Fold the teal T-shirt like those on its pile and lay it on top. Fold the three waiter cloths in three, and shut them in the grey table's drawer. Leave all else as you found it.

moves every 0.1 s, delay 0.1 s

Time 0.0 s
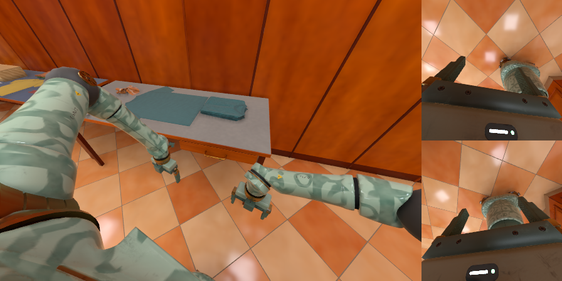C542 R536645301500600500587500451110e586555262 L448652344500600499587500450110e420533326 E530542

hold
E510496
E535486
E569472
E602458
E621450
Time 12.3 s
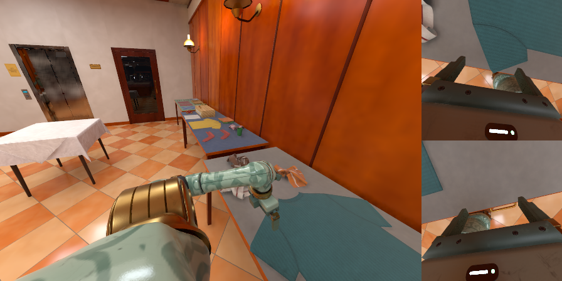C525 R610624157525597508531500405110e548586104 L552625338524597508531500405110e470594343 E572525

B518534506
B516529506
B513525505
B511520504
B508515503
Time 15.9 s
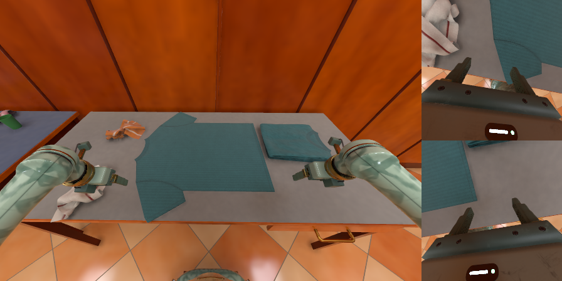C545 R586618312501594535600500499076e624583233 L415618305500594534600500500077e380590228 E500545

R478512507507500500500 L525511488507500500500e519521482
R477513508507500500491 L526513488507500500491
R477516507507500500500 L525516488506500500500
R478517506507500500492 L524517488506501500492
R481518506506500500500 L524518488507501500500
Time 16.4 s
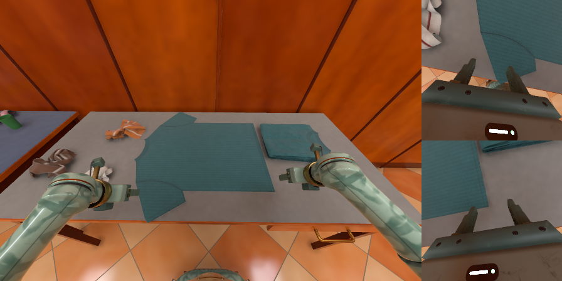C545 R575625316501589545600500499059e615594233 L427625300500590544600500499060e390599218 E500545

R482519505506500500493 L522519489506500500493
R484520504506500500500 L520519490506500500500
R486520503505500500495 L518520491505500500495
R489519503505500500500 L516521492505500500500
R490520503504500500497 L514521493504500500496
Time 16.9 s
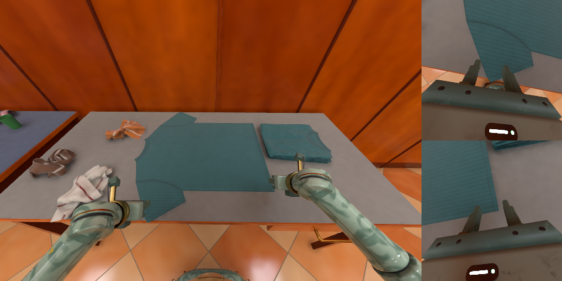C545 R568636318501585553600500499047e607601230 L437635295500585553600500499048e397603207 E500545

R492520502503500500500 L511521494503501500500
R493519501503500500500 L509519495503501500500
R495516501 L507517496502500500500
R496513500502500500500 L506514497502500500500
R498508500 L503509498
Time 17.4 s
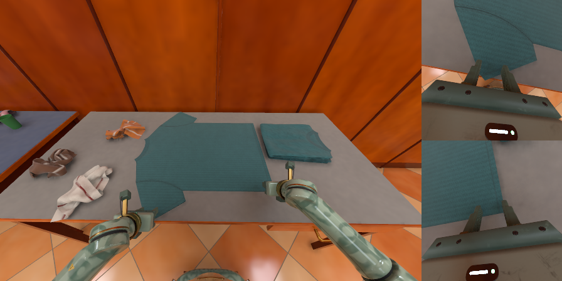C545 R564645319501582557600499499044e604604227 L442645292500582557600500499044e400604202 E500545

R499503499500500500497 L501503499501500500497
L500500499500500499497
hold
hold
hold
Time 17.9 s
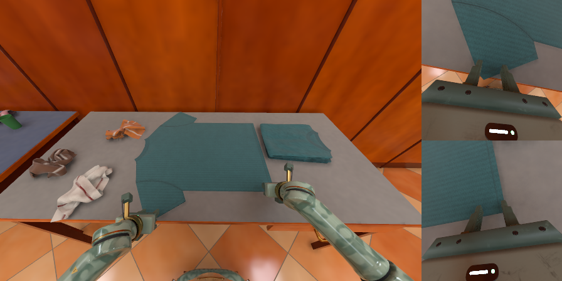C545 R564646319501582557600499499041e603604227 L442646292501582557600500499041e400603202 E500545

R500502500 L500502500
R500504501 L500504500
R499506501 L500506501
R499507500 L501507501
R500508500 L501508500
R500508500 L500508499
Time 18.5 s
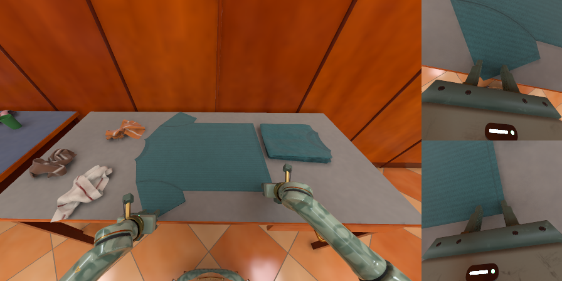C545 R564649319501582557600499499041e603605227 L442649292501582557600500499041e400603202 E500545

R500507501 L500507500
R499506500 L500506500
hold
R500502500
hold
